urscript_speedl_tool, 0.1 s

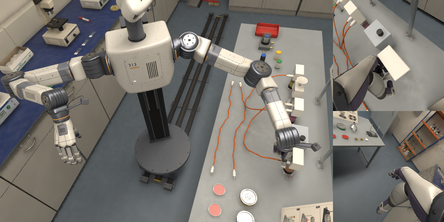R -437 812 474, 0 100 0, 20 0 -98, 96, tips 15 -12 123, 21 106 124, 4 106 125, -13 107 122, -28 104 102. L 426 1034 471, -6 90 -44, -43 -42 -80, 15, tips 16 -25 106, 17 -67 108, 7 -43 72, -10 -40 63, -22 -40 56. Base. Camera 1928, -8 78 61, 100 10 0

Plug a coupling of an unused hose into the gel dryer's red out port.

speedl(in_tool([0.000, 0.000, 0.000, 0.00, 0.00, 0.00]), a=5) # right
rq_move(0) # right
set_thumb([0.000, 0.000, 0.000]) # right
set_index([0.000, 0.000, 0.000]) # right
set_middle([0.000, 0.000, 0.000]) # right
set_ring([0.000, 0.000, 0.000]) # right
set_little([0.000, 0.000, 0.000]) # right
speedl(in_tool([0.003, 0.002, -0.002, 0.00, 0.00, 0.00]), a=5) # left
rq_move(219) # left
set_thumb([0.000, 0.000, 0.000]) # left
set_index([0.000, 0.000, 0.000]) # left
set_middle([0.000, 0.000, 0.000]) # left
set_ring([0.000, -0.010, 0.012]) # left
set_little([0.003, -0.003, 0.018]) # left
set_base([0.000, 0.000, 0.00])
